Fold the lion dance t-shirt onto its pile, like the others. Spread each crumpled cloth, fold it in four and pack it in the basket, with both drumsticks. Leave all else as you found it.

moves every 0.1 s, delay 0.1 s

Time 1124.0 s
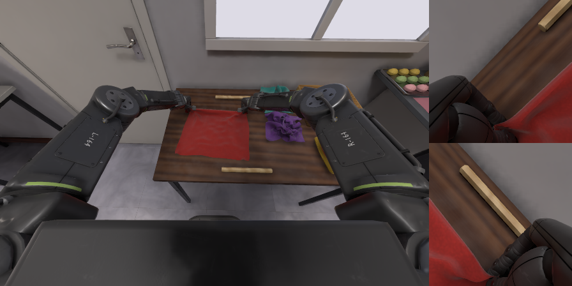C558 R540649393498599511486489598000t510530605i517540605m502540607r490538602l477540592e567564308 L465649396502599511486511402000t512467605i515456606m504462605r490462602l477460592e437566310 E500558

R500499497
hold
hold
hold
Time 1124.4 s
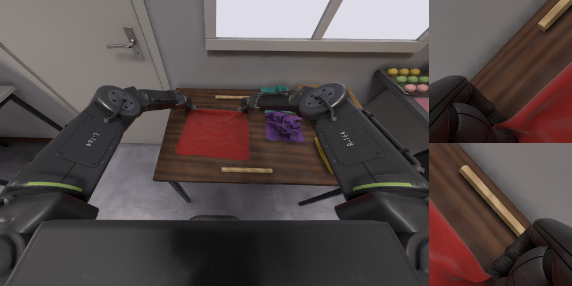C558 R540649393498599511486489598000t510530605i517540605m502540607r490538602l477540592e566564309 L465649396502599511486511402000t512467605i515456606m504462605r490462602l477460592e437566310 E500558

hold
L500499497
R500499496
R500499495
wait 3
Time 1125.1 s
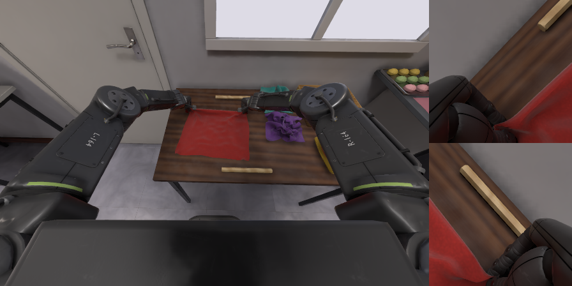C558 R540649393498599511486489598000t510530605i517540605m502540607r490538602l477540592e567564308 L465649396502599511486511402000t512467605i515456606m504462605r490462602l477460592e437566310 E500558

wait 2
Rt504519493i500492497m502497497r499503501l499502501 Lt502484493i502512496m500503498r499497501l499497501
Rt503503498i501507501m501510500r499513502l497512502 Lt501500498i502499500m499489501r498487502l497488502
Rt502485500i501522502m500525500r499525501l498526501 Lt500518500i502479501m499473501r498473501l498474502
Rt502478499i500529500m500525499r499529500l500527500 Lt499524500i500472501m499473501r499475500l501472499
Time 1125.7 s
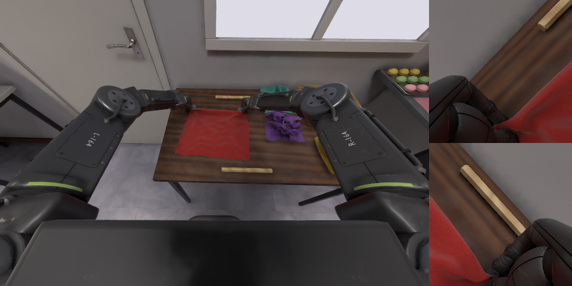C558 R540649393498599511486489598000t511530605i518541605m503543606r489542603l476544593e567564308 L465649396502599511486511402000t514468605i518457606m504460605r489458603l475456593e437566310 E500558

Rt501478500i500524499m501517499r501517499 Lt499523500i500477499m500482499r501484499
Rt500488500m501510499r501509499l501509498 Lt500512499m500489498r502491499
Rr501504499l502504499 Lm500494499r501494499l501496499
Rt500499500 Lt500501500
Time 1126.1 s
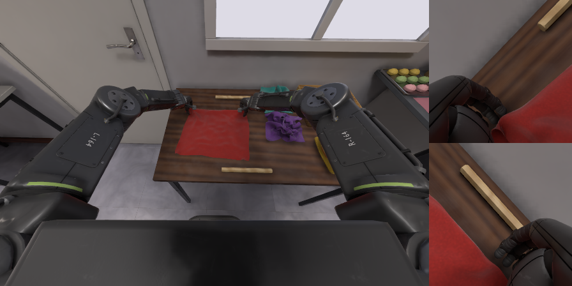C558 R540649393498599511486489598047t513509604i518569606m503567606r489568603l475570593e567564308 L465649396502599511486511402046t512491605i518431606m504433605r489433603l476429592e437566310 E500558

Li500499499m500499500
hold
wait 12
R500496497 L500496497
R500492496499501500500 L499492496
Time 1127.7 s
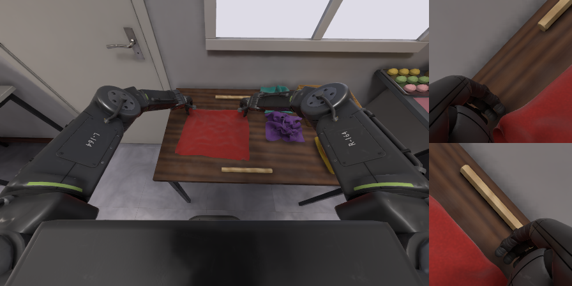C558 R540649393498599511486489598050t513508604i518570606m503570606r489571602l477573592e567564308 L465649396502599511486511402050t512492605i518429605m504429605r489429602l477427592e437566310 E500558

R501486496498502499500e506493500 L498486495499499501500e491491500
R502481495497503499500e510491499 L497481494498499501500e486489500
R502477495497504499500e513491498 L497477493497499501500e482489499
R502475495497504500500e514491498 L497475493497500500500e481489498
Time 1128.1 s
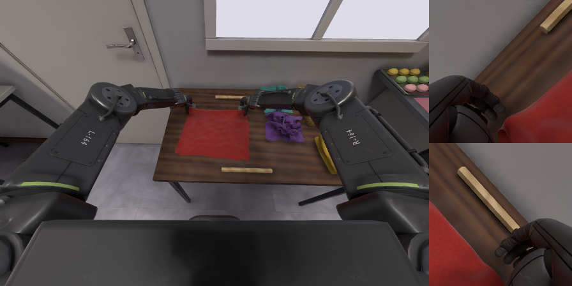C558 R540646392499600509487490599050t513508604i518570606m503570606r489571602l477573592e569561308 L464646395501600510487510401050t512492605i518429605m504429605r489429602l477427592e435563310 E500558

R502476495497504500500e513493497 L497476493497500500500e482491498
R502479496497503500500e511494498 L498478494497500500500e487493498
R502483496e508495498 L498483495
Re503497500
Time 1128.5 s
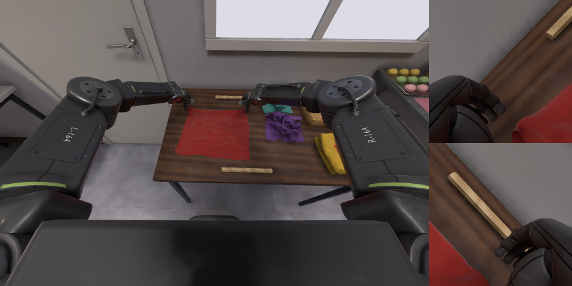C558 R541640391499600506491494599050t513508604i518570606m503570606r489571602l477573592e573558308 L464639394501600507487507401050t512492605i518429605m504429605r489429602l477427592e429560309 E500558

R501494498499501500500
hold
L500498498
R499499498
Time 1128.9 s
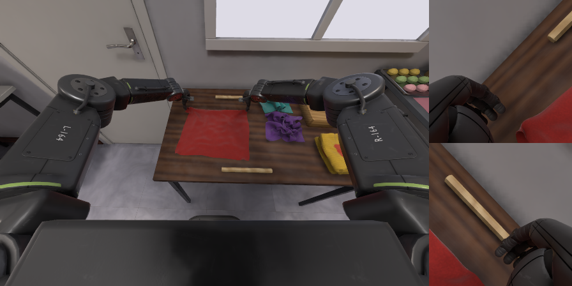C558 R541637391499600505492495600050t513508604i518570606m503570606r489571602l477573592e575557307 L463637394501600506487506401050t512492605i518429605m504429605r489429602l477427592e428558309 E500558

hold
hold
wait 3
R498498491500497500500t500503500m500499500r500498500l500498500e507504498 L499498492500503500500t500497500i500502500r500502500l500502500
R497497484500494499500t500508500i500497500m500498500e515503494 L499497485500506500500t500492500i500505500m500502500e484499496
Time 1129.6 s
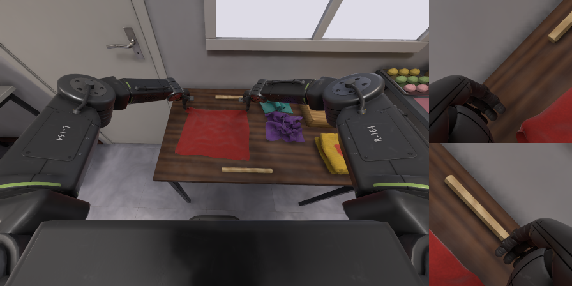C558 R541637391499600505493495600050t513508604i518570606m503570606r489571602l477573592e574557307 L463637393501600506487506401050t512492605i518429605m504429605r489429602l477427592e428558309 E500558

R495495476500491499500t500502500i500500499m500499500 L498495478499509500500t500498500i500502500m500501500e476497493
R493494471500489500500t500499500i500499500m500499500 L497495474499511500500m500502500e472498491
R492494466500488500500 L496495470499513500500t500503500e471494490
R491495462499487500500 L496495467499514500500
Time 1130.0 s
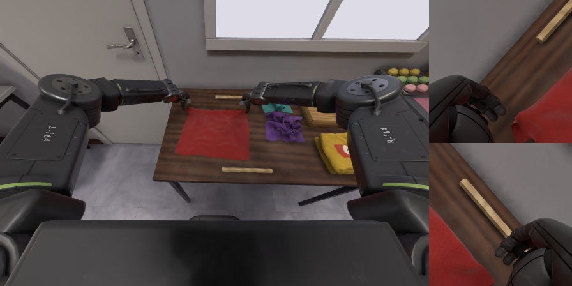C558 R539636385500600505484495599046t513511604i518569605m503569606r489569602l477571592e580557305 L463636388501600505478505402045t512489605i518432605m504431605r489431602l477429592e421557308 E500558

R491496459499486500500 L497496464499515500500
R491497457499485500500 L497497461499515500500
R491498454499485500500 L497497459499516501500
R492498452499485500500 L497498457499516501500
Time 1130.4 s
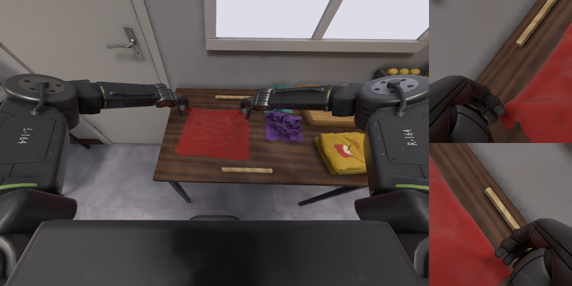C558 R537635373499600505470495595046t513510604i518569606m503569606r489569602l477571592e588554302 L461634378501600505464505407046t512490605i518432605m504431605r489431602l477429592e412554304 E500558

R493498451499485500500 L497499456498517500500
R494499450499486500500e521495486 L497500455498517500500e473497482
R495501448499486500500 L498501453499516500500e473499481
R496503445499487500500 L499503451499516500500
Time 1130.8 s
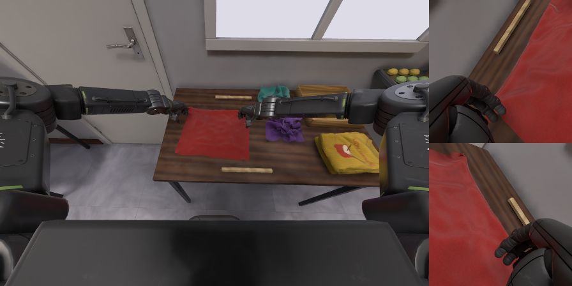C558 R534634359499600504456496590046t513510604i518569606m503569606r489569602l477571592e596553297 L460634365501600504448504414046t512490605i518432605m504431605r489431602l477429592e403552299 E500558

R497507442499487500500 L499506447499516500500
R498510441499488500500 L500509445499516500500
R498513443499488500500 L500513445499516500500
R498516447499490500500 L500517447499515500500
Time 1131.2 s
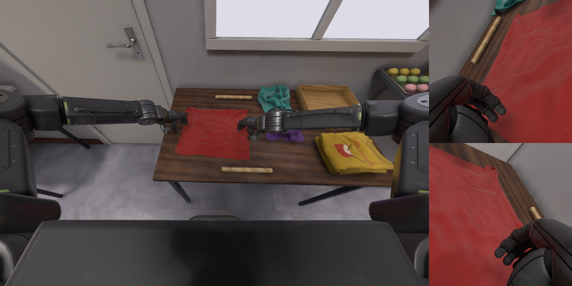C558 R533636342499600504444496583046t513510604i518569606m503569606r489569602l477571592e603554291 L460635350502600504435504424046t512490605i518432605m504431605r489431602l477429592e395552293 E500558

R498518454499491501500e512513486 L500520453499513500500
R499519462499493501500 L500521461499510500500
R500519473 L500520472499507500500
R500519481500497500500 L500520481
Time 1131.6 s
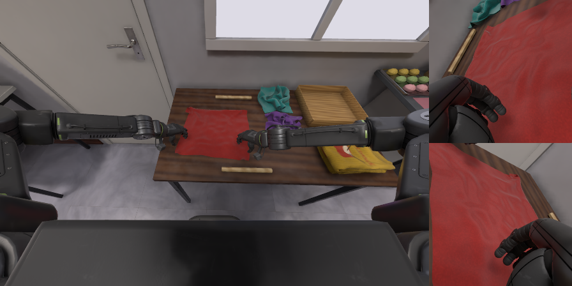C558 R533642329498600503437496577046t513510604i518569606m503569606r489569602l477571592e608559286 L460641337502600503426503433046t512490605i518432605m504431605r489431602l477429592e390556287 E500558

R500520489 L500521490500503500500
R500520494 L500521494
R500516498 L500515497
L500509498
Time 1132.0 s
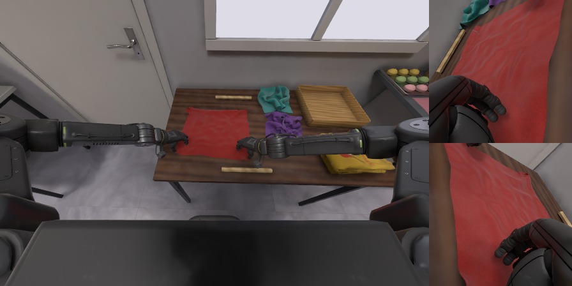C558 R533648326498600503436496576046t513510604i518569606m503569606r489569602l477571592e608564285 L460648334502600503424503436046t512490605i518432605m504431605r489431602l477429592e389560286 E500558

hold
hold
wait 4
R500499501 L500500500
hold
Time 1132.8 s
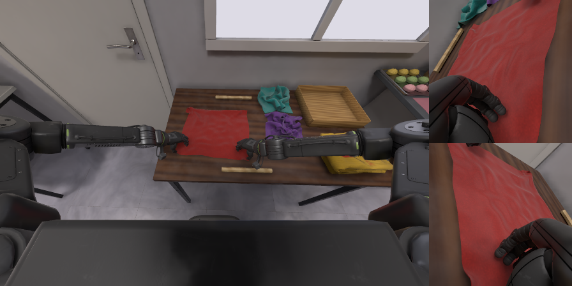C558 R533650326498600503435496576046t513510604i518569606m503569606r489569602l477571592e608565285 L460650334502600503423503436046t512490605i518432605m504431605r489431602l477429592e389562286 E500558

hold
hold
L501499499
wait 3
R501501500 L500500499
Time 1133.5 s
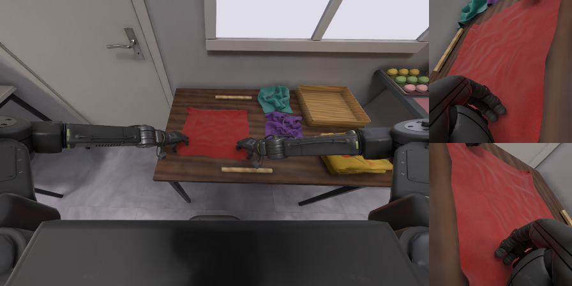C558 R533650326498600503435496576046t513510604i518569606m503569606r489569602l477571592e608565285 L460650334502600503423503436046t512490605i518432605m504431605r489431602l477429592e390562286 E500558

L500501499
R500502499 L500502499
R500502499 L500502499
L500503499
L500503499
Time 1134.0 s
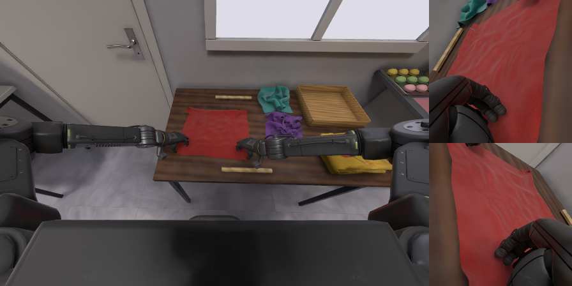C558 R533650326498600503435496576046t513510604i518569606m503569606r489569602l477571592e608566285 L460650334502600503423503436046t512490605i518432605m504431605r489431602l477429592e390563286 E500558

L500503499
R500501499
hold
hold
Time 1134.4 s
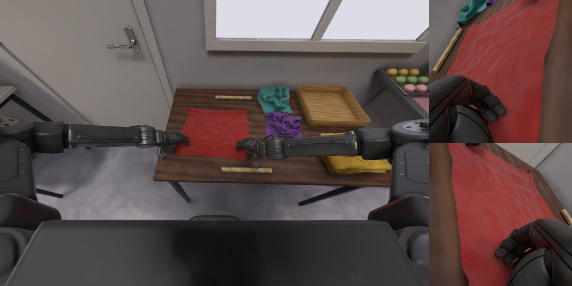C558 R533651326498600503435496576046t513510604i518569606m503569606r489569602l477571592e608566285 L460650334502600503423503436046t512490604i518432605m504431605r489431602l477429592e390563287 E500558

Rt500502500i500498500m500498500r500498500 Lt501498500i500502500m500502500r500502500l500502500
R499501500t500507500i500493500m500492500r500493500l500494500 L500502500t501493500i500507500m500507500r500507500l500508500
Rt500512500i500488500m500488500r500488500l500490500 Lt501488500i500512500m500512500r500512500l500512500
R499501501t500512500i500488500m500487500r500488500l500490499 L501502501i500512500m500512500r500512500l500512500
R499501502t500511500i500487500m500487500r500487500l500491499 L501502501t501489500i500511500m500512500r500512500l500512500
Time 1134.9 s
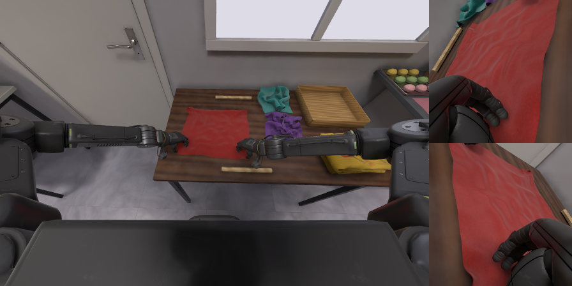C558 R533651327498600503435497576031t512517605i518560606m503560606r489560602l477563592e607566286 L460650334502600502423503436033t512486605i518440605m504440605r489440602l477439592e390563287 E500558

R499501502t501511500i500493500m500494500r500494500l500490500 L502502502t500489500i500504500m500505500r500505500l500505500
R498501502t501503500i500497499m500498499r500494500l500494500 Lt500489500i500504500m500505500r500505500l500505500
Rt501508498i500494498m500496499r500492500l500492500 L501502501t501497499m500502500r500507500l500505500
R498501502t502514495i499489497m500493498r500491500l500491500 L501501501t501491497i500507499m500505499r500508500l500507500
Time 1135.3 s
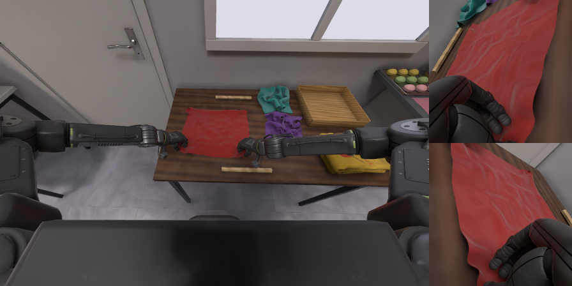C558 R532651327498600503435497576013t512526605i518551606m503551606r489551603l477553592e607566286 L461650335502600502423503436016t512476605i518447605m504448605r489447602l476447592e391563288 E500558

Rt502516494i499489497m500493498 L501501501t502485495i499511497m500507498r500507500l501507500
R498501501 L502501501t502484495i499510497
R498500500t500506498m500497499r500498499l500497500 Li500507498m500505499r500503500
R498500500t501503499i500496499m500499500 L502500500r500503500l500502500
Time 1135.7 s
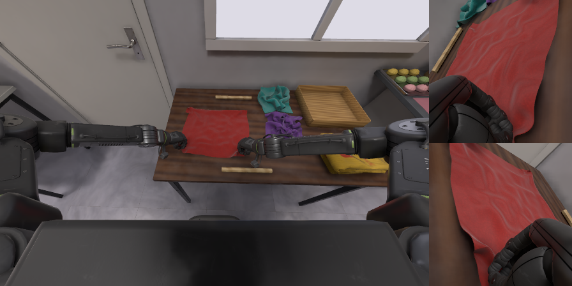C558 R532651327498600503435496576000t513537601i517544604m503544603r489543603l477545592e607566286 L461651335502600502423503436000t513464601i517457603m503455604r489456603l477455592e391563287 E500558

R498501501t500501500i500497499 L502501501t500497499i500504499l500502500
Rt500499501i500498500m500500501r500498500l500498500 Lt500499500i500503499r500502500l500502500
R499501501t500498501i500499500 L502501501t500501501i500502500m500501500r500502500l500502500
Rt500497501m500501501 L501502500t500503501i500501500
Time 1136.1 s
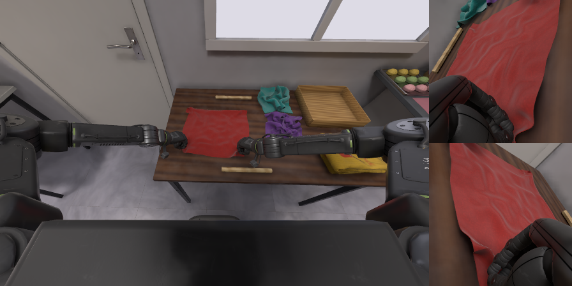C558 R531651328498600503435496576000t513534602i517542604m503543604r489541602l477542592e606566287 L462651336502600503423503436000t513465602i518457604m503457604r489459603l477458592e391563288 E500558

Rt500498501i500501501m500501501l500499500 Li500500501
Rt500497501 Lt500503502m500500501r500501499l500501500
Lt500503502
Rr500499500 Lt500503501
Rt500497501 Lt500502501m500500501r500501500l500501500
hold
Ri500502501 Lt500502501
R501502499t500494501i501506501m500505501r500505501l498504501 Lt500506501i500495501m500495501r500495501l498496501
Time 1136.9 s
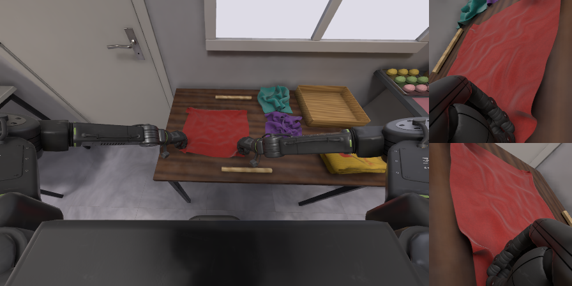C558 R531651328498600503435496576000t512532603i517542605m503543605r489539602l477541592e606566287 L462651336502600503423503436000t513467604i518457605m503458605r489462602l477460592e392563289 E500558

Rt500486502i501516502m500515502r499518502l497515502 L499503498t500514502i501485502m500488501r499483502l497485502
R502502498t500480501i500522501m500519501r500527501l499525501 L498502498t500521501i500478501m500479501r499473501l499475501
Rt500479501m500521500r500520500l502524499 L497503498t500521501m500478500r500476500l502476499
R502502497t500480500i500520499m500517499r501510499 L497503498t500520499i499480498m500484499r501486499
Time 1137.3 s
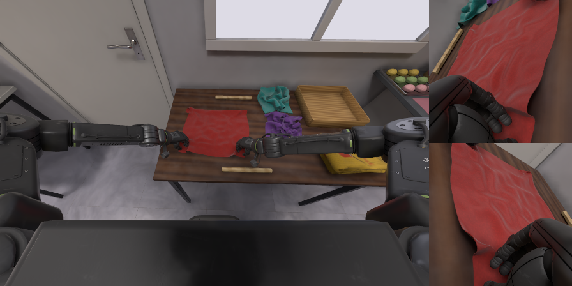C558 R531651328498600503435496576021t513524604i518557606m503558606r489559604l475560594e606566287 L462651336502600503423503436021t513477604i518443606m503443606r488441604l474441594e391563289 E500558

R502502497t500481500i500516499m500513499r501507499 L497503497t500518499i499485498m500490499r501493499l502492498
R502502496t500484500i500509499m500504500l500502499 Lt500516499i500495499m500497500r501497499
R503502497t500488500i500499500m500499500 L497503497t500512500i500502500
R503502497i500495501m500497501 L497502497t500500501i500504501r500503500l500503500
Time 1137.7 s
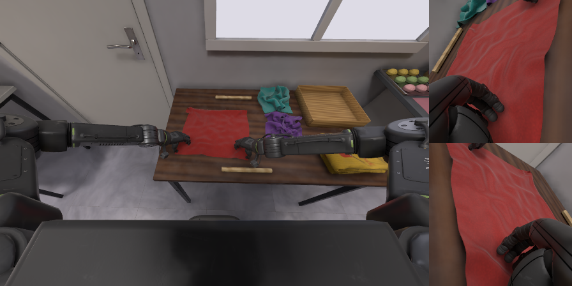C558 R532651328498600503435497576054t512507604i517574605m503572605r490569603l477570592e606566287 L461651335502600503423503436051t512493603i517428604m503431605r489431602l477430592e391563288 E500558

R503501497l500501500 L497501497t501489501i500505501m500502500r500504500l500504500
R502501497t501498500 Lt501481499i500507500m500504499r500504500
R502501497t501497501r500499500 L498502498t501480498i500508499
R502501497t501508501i500497499m500498499r500494500l500495500 L498502498t501487499m500504500r500503500l500503500
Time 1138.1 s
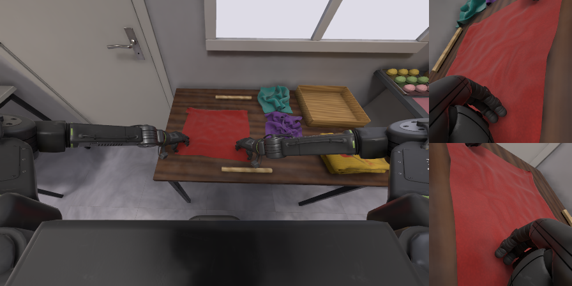C558 R532651327498600503435497576054t512503604i517569606m503569606r490569603l477571592e607566286 L460651335502600502423503436036t513483604i517435605m503434605r489435602l477433592e391563288 E500558

Rt501517500i500493499m500496499 L498501498t500496500i500503500m500504500r500506500l500506500
Rt501522498i500491499m500495499 Lt500501501m500504500r500506500l500507500
Rt501519498i500492499m500495499r500497500l500496500 L499500498t500503501m500503500r500505500
R501501499t500495501i500506501m500503501r500505500l500504500 Lt500504501r500504500l500504500
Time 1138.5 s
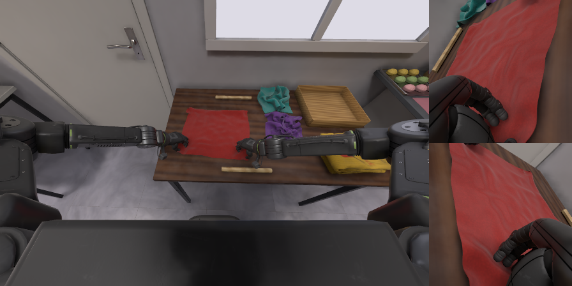C558 R533651326498600503435497576037t513515604i517562605m503566605r490564603l477566592e607566286 L460651334502600503423503436023t513475603i517439605m503438604r489440602l477439592e390563287 E500558

Rt499487501
Rt499484501m500504501 Lt500504501r500502500
Rt500487500l500502500 Lt500504501
Rt500490500
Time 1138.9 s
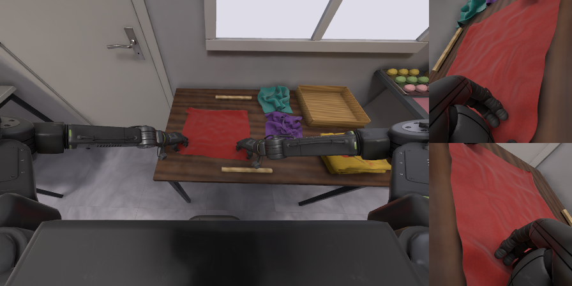C558 R533651326498600503435496576045t512511604i517568606m503568606r490569603l477570592e608566285 L460651334502600503423503436024t513476603i517440605m503439605r489444602l477442592e390563287 E500558

Lt500504501
Rt500496500
R500501499499500500500t501499501 L500501499499500500500
R500502499498500499500 L500502500498500501500
R500502500497500498500t501501501 L500502500497500503500
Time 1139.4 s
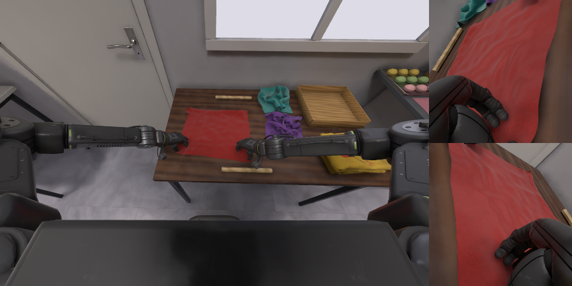C558 R533651326498600503435497576051t512505604i517568606m503568606r490569603l477571592e607566285 L460651334502600502423503436025t513477603i517440605m503439605r489444602l477442592e390563287 E500558

R500502500497500497500t501502500 L500502500497500504500
Rt501503500
Rt501503499 Li500499501
R501501499499500499500t501503500 Lm500500501
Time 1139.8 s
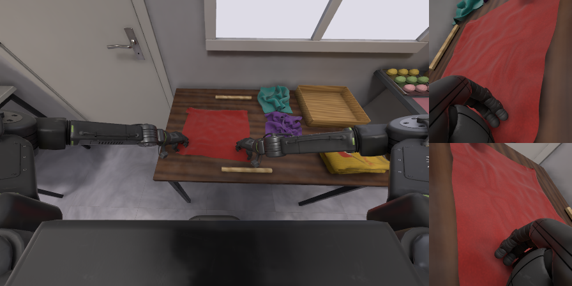C558 R533651326500600500435500576049t512507605i517568606m503568605r490569603l477571592e606564287 L460651334499600500423499436027t512479604i517440605m503439605r489444602l477442592e392561289 E500558

Rt500502500
Lm500501500l500501500
Lr500501500
hold
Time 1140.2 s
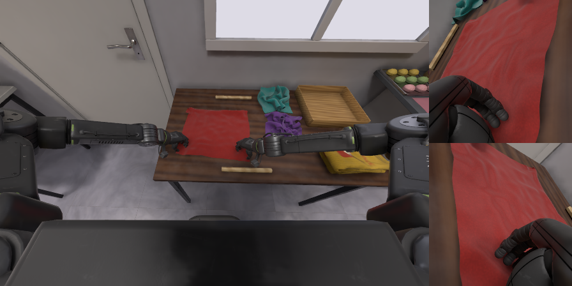C558 R533651326501600499435501576047t513509605i517569606m503569605r490569603l477571592e606564288 L460651334499600500423499436027t512480604i517440605m503440605r489444602l477443592e392561289 E500558

R500502500500500500500 L499502499
R501502500501500501500i500500499 L499500499500499499500
hold
R501501499m500501500 L499500499
Li501500500
hold
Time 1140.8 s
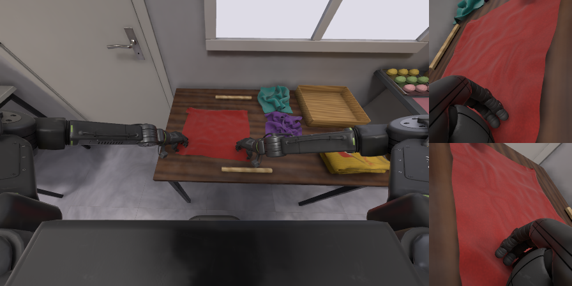C558 R533651326500600500435500576046t513509605i517568605m503568605r490569603l477571592e606565287 L460650334500600500424500435028t512480604i517440605m503440605r490445602l477443592e391561289 E500558

L500501499
Rt499501499 L500502499
L500503499
hold
Ri500500501
hold
Rt500499501
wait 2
